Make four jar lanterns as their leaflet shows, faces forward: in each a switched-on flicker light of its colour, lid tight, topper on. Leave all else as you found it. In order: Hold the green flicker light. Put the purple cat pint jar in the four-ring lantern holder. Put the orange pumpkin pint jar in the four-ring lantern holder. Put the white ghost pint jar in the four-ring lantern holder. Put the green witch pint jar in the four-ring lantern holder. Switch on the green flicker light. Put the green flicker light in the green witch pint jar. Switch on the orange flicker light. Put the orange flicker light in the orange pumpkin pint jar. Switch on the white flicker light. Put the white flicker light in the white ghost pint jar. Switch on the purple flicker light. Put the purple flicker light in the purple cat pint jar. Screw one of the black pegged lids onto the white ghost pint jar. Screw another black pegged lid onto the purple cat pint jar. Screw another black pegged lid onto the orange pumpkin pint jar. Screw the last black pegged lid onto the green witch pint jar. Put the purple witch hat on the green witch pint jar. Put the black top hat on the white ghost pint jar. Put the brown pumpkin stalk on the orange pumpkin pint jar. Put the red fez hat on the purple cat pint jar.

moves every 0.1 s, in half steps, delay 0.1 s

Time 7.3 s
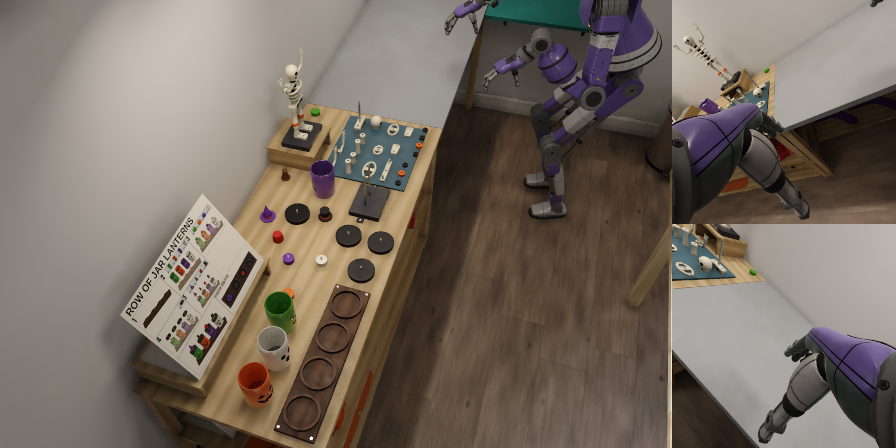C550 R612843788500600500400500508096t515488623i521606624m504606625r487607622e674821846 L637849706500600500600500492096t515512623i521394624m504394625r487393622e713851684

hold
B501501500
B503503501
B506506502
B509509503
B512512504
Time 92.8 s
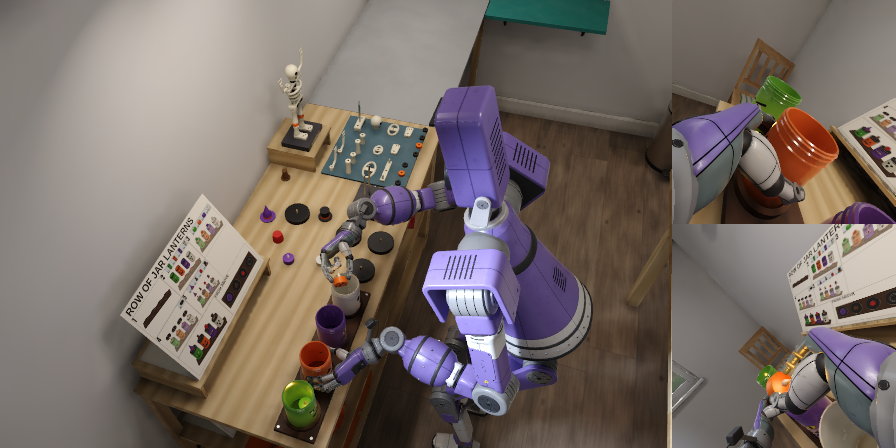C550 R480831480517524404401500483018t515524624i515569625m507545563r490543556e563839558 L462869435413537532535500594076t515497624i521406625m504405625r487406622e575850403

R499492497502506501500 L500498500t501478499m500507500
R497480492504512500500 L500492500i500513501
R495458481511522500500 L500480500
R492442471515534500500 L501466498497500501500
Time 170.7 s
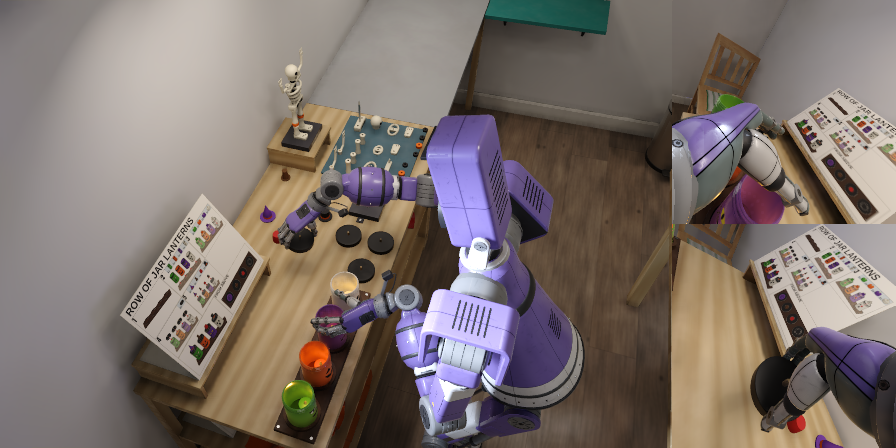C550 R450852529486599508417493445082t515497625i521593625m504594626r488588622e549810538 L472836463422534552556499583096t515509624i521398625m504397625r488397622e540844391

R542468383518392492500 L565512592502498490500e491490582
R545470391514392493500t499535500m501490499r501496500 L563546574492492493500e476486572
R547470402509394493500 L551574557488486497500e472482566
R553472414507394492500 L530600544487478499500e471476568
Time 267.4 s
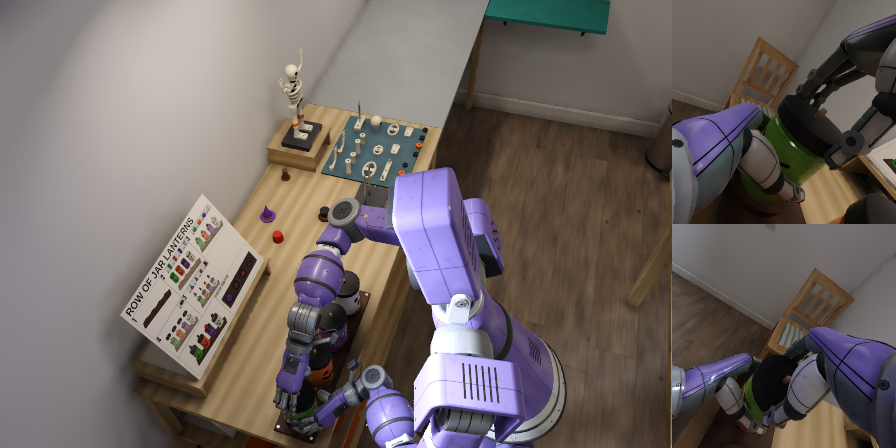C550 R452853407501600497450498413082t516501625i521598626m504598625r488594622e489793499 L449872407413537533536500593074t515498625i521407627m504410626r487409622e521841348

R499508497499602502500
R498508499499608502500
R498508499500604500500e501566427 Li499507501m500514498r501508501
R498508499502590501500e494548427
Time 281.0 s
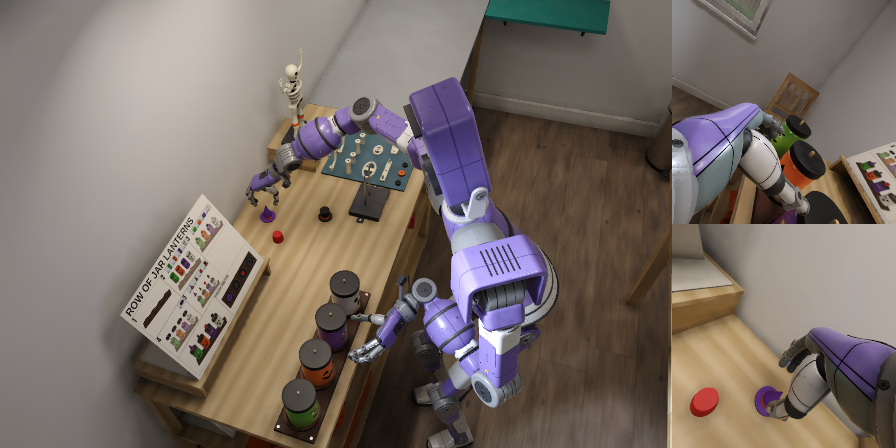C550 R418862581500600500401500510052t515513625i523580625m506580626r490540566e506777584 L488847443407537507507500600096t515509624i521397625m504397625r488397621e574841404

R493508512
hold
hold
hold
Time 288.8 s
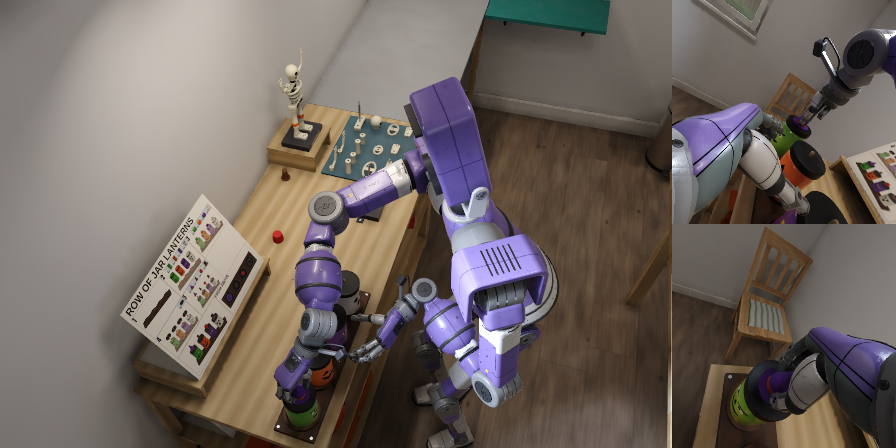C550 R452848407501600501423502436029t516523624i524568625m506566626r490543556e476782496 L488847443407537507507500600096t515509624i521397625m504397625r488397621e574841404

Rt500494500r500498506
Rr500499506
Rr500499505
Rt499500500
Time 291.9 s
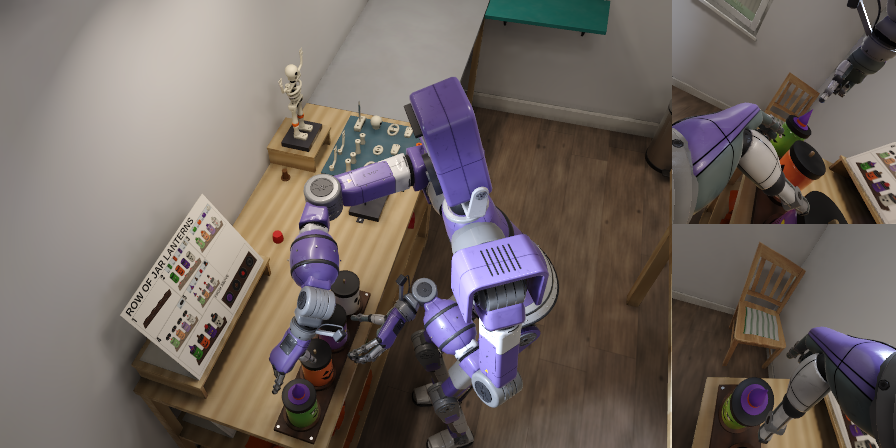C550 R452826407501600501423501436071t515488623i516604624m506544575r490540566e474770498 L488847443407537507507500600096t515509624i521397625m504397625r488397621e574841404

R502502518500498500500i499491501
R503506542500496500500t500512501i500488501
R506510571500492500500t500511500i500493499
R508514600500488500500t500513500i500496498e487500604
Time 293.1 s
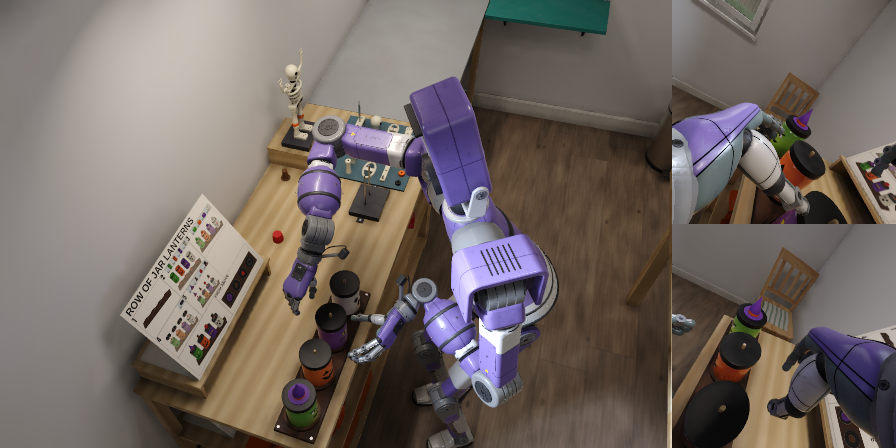C550 R456833462500600500440500420030t515516624i515577625m506544573r490540565e479770555 L488847443407537507507500600096t515509624i521397625m504397625r488397621e574841404

R511518636501484498500
R512516634501484498500
R514518634500484500500
R512518632500484500500
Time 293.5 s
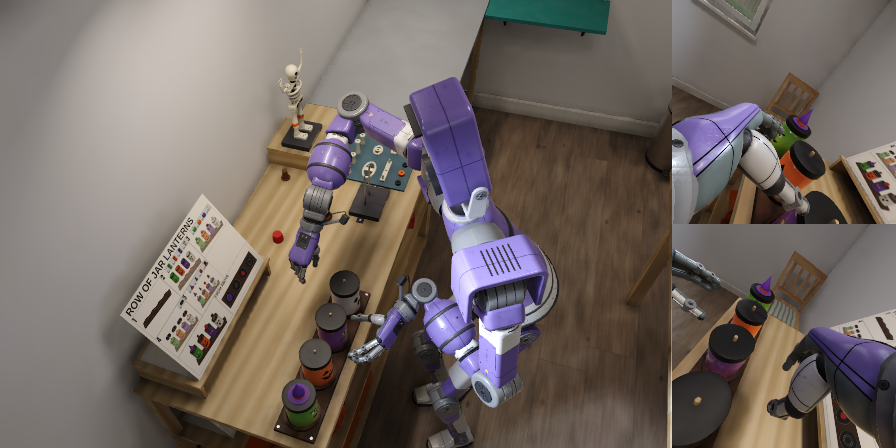C550 R459837493500600500450500413031t515515624i515578625m506544574r490540566e497769578 L488847443407537507507500600096t515509624i521397625m504397625r488397621e574841404

R510518633501482498500
R512522634501482498500
R511526629500482500500
R512534627502482501500
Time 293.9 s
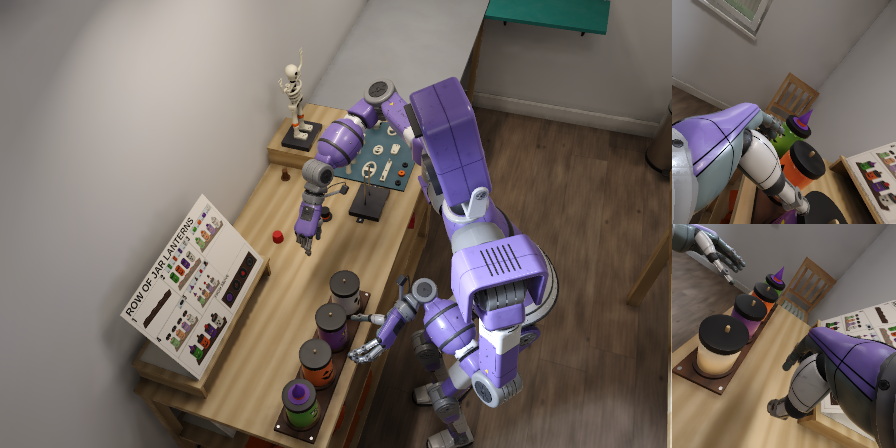C550 R461841517500600500459500409031t515515624i515578625m506544574r490540566e517769591 L488847443407537507507500600096t515509624i521397625m504397625r488397621e574841404

R511544625502482501500
R510554622501484498500
R511562620501484498500
R510564616500482500500
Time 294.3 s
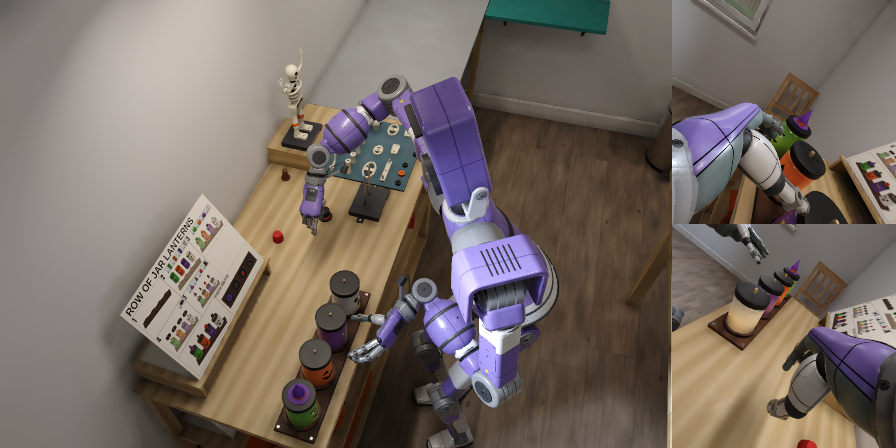C550 R464851547501600499471500404031t515515624i515578625m506544574r490540566e527769595 L488847443407537507507500600096t515509624i521397625m504397625r488397621e574841404

R510564616502482501500
R510562611502484501500
R509560607502484501500e463514485
R508552594502486501500
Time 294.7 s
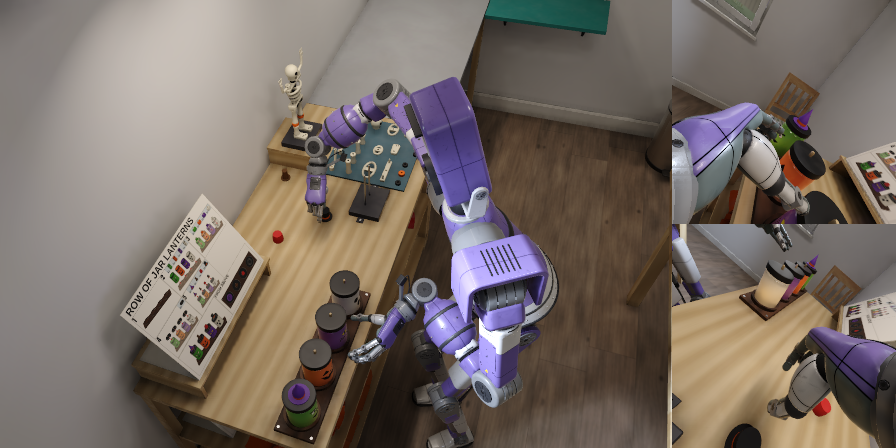C550 R465863568500600499482500402031t515515624i515578625m506544574r490540566e525771594 L488847443407537507507500600096t515509624i521397625m504397625r488396621e574841404

R504536572501490503500
R505524543500494500500
R503512520
hold
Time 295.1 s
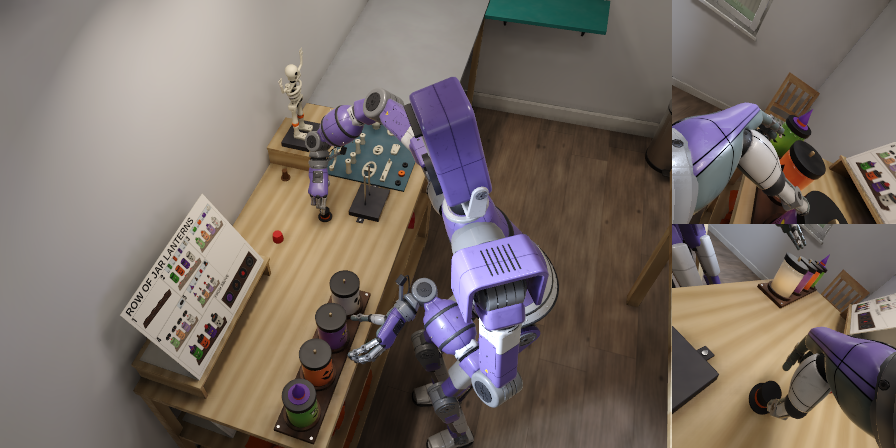C550 R467871583500600499489499401031t515515624i515578625m506544574r490540566e517775590 L488847443407537507507500600096t515509624i521397625m504397625r488396621e574841404

hold
hold
R499506502502500501500
R499512502t500503500i500497500e501510498
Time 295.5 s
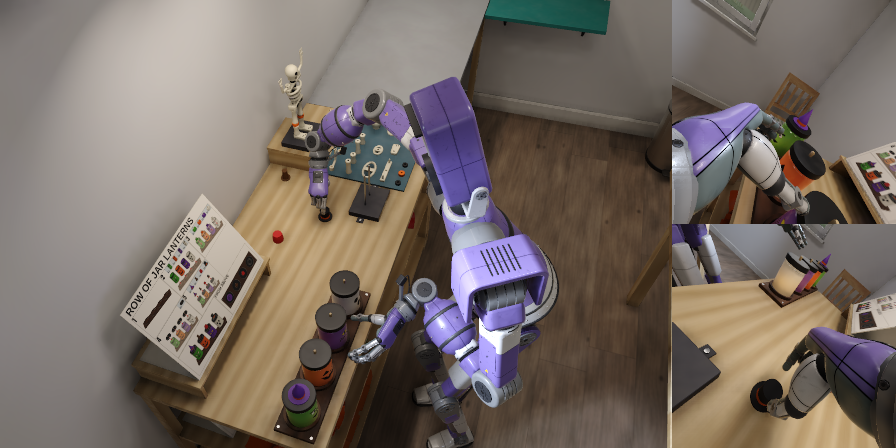C550 R467871583500600499489499401031t515515624i515578625m506544574r490540566e517776590 L488847443407537507507500600096t515509624i521397625m504397625r488397621e574841404

R499522502t500505500i500495500e498518495
R501532503503500499500t500505500i500495500e492524493
R501536503t500504500i500495500e489526489
R502530501t500504500i500495500e490524492
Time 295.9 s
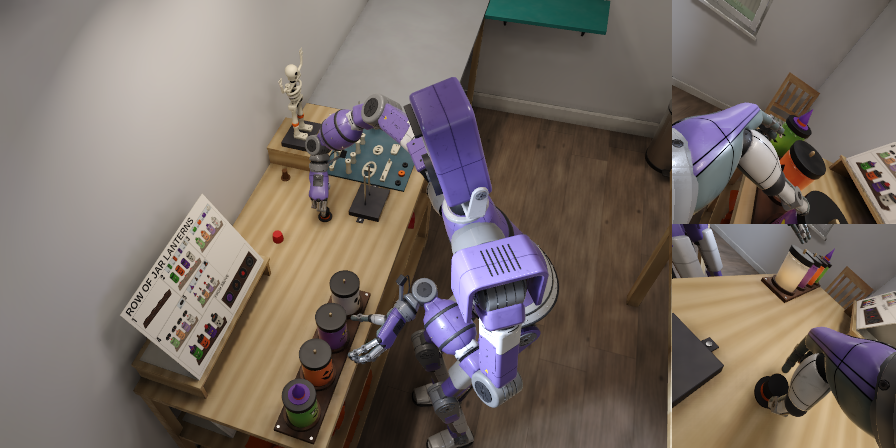C550 R467877584500600501489501401024t515520624i515574625m506544574r490540566e516779589 L488847443408537507507500600096t515509624i521397625m504397625r488397621e574841404

R500520500t500504500i500495500e496518494
R500512500t500504500i500495500
Rt500504500i500495500
Rt500501500i500498500
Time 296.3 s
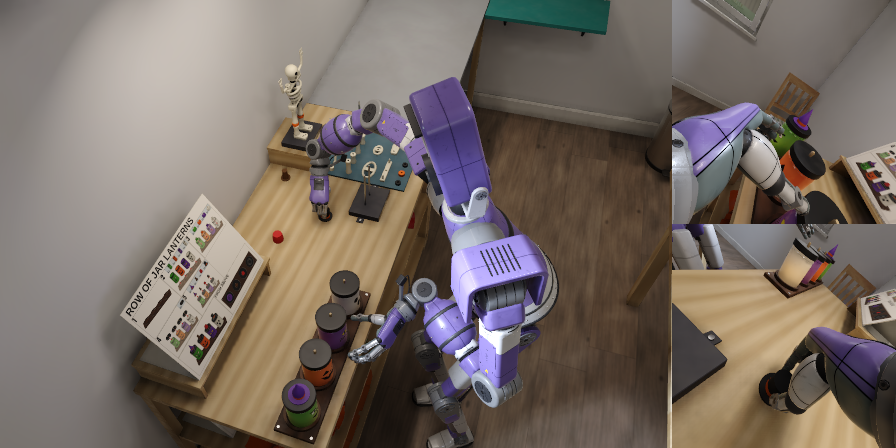C550 R467880584500600501489501401018t515524625i515569626m506544574r490540566e515783588 L488847443407537507507500600096t515509624i521397625m504397625r488397621e574841404

Rt500505499i501494498m500500499r500500499
Rt500511497i501489496m500500497r500500497
Rt501515496i502486496
Rm500500497r500500497
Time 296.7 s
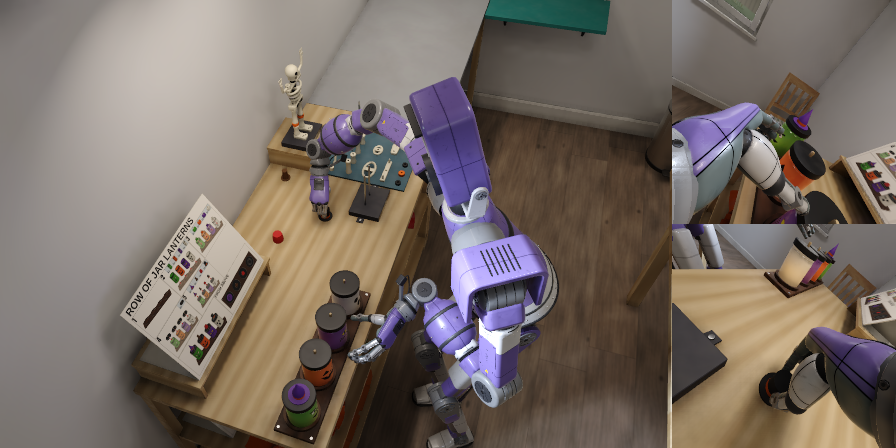C550 R467880584500600501489501401016t515524624i515567625m506544573r490540565e515783588 L488847443407537507507500600096t515509624i521397625m504397625r488397621e574841404

R500498500m500500497r500500497
R500492500m500500497r500500497
R500484500m500500497r500500497
R500462500
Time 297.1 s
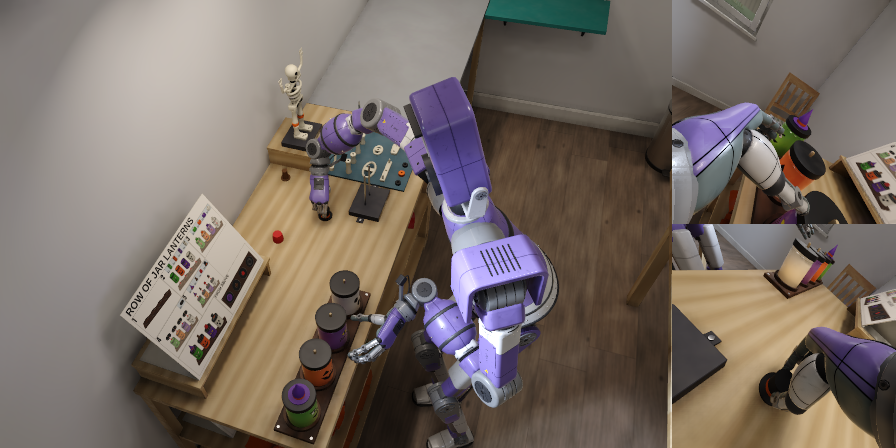C550 R467880584500600501489501401015t515525624i516567625m506544569r490540561e515782588 L488847443407537507507500600096t515509624i521397625m504397625r488397621e574841404

R500442500m500500497r500501497
R500432500
R500438500m500500497
R500456500r500501499
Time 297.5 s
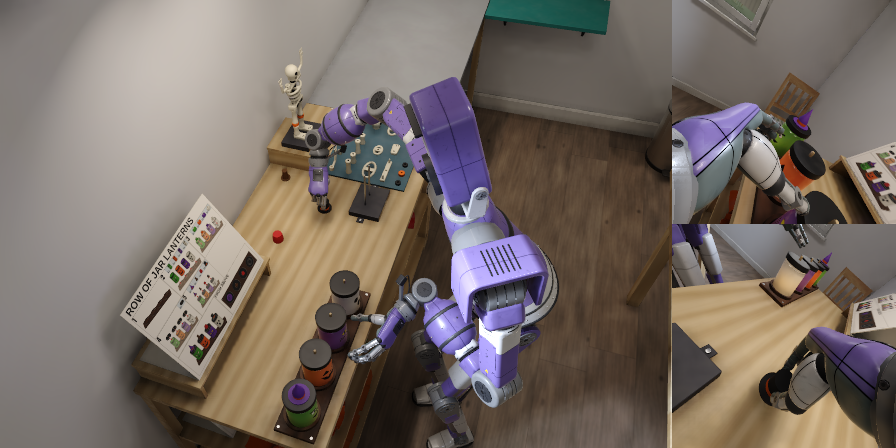C550 R467868584500600501489501401015t515525624i516567625m506544565r490541557e520776591 L488847443407537507507500600096t515509624i521397625m504397625r488397621e574841404

R500478500
Rt502513497m500501499r500501499
R500498500
hold
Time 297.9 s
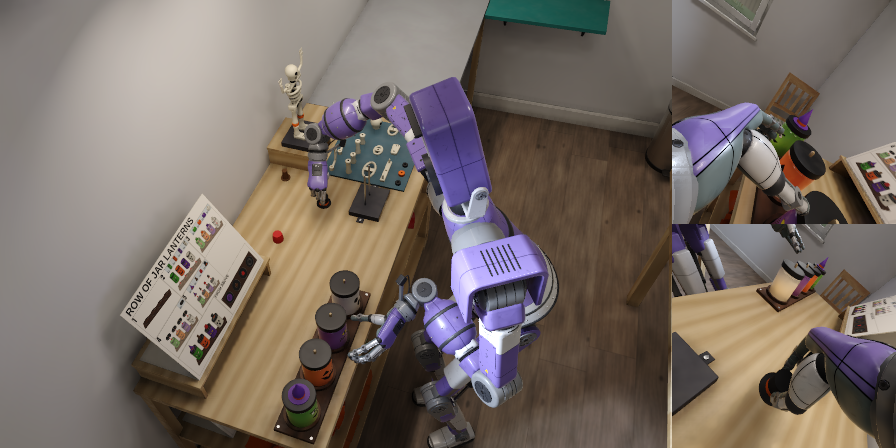C550 R467863584500600501489501401015t515525624i516567625m506544563r490542556e523773593 L488847443407537507507500600096t515509624i521397625m504397625r488397621e574841404

hold
B500499500
B497496500
B493490500
B487482500
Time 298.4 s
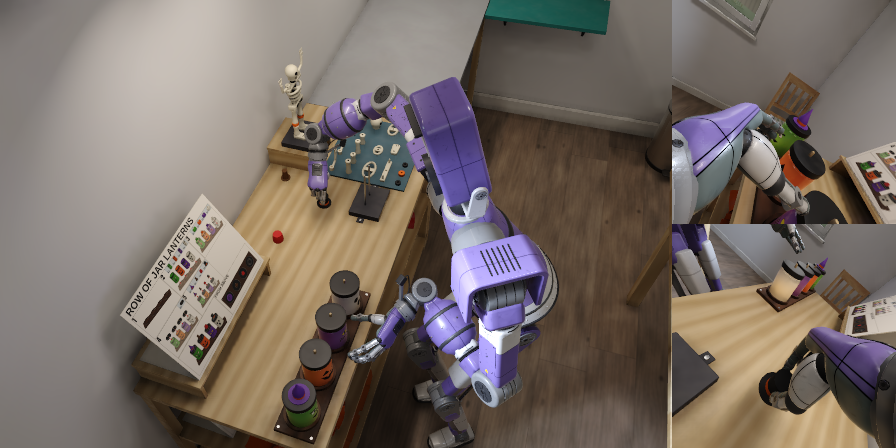C550 R467863585500600501489501401016t516525624i516567625m506545563r490542556e523773594 L488847443407537507507500600096t515509624i521397625m504397625r488396621e575841405

B482475501
B478470501
B476467501
B475465500
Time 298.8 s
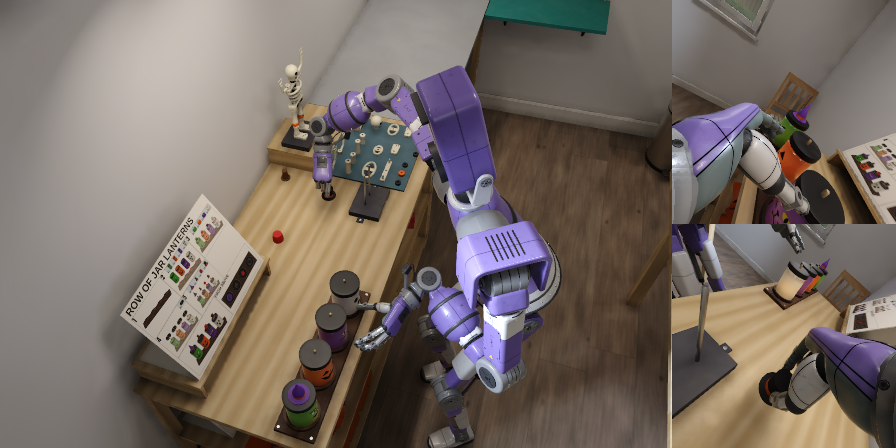C550 R471863593500600501490501401016t516525624i516567625m506545563r490542556e528773604 L493847452407537507507500600096t515509624i521397625m504397625r488396621e580841415

B476466500
B477468500
B480473501
B484478501
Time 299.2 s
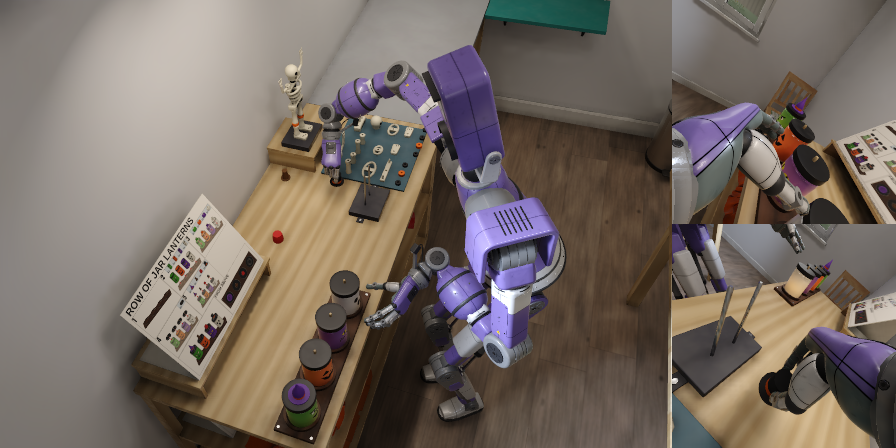C550 R479863611500600501490501401016t516525624i516567625m506545563r490542556e535773619 L501847470407537507507500600096t515509624i521397625m504397625r488397621e587841431

B490485500
B495492500
hold
hold
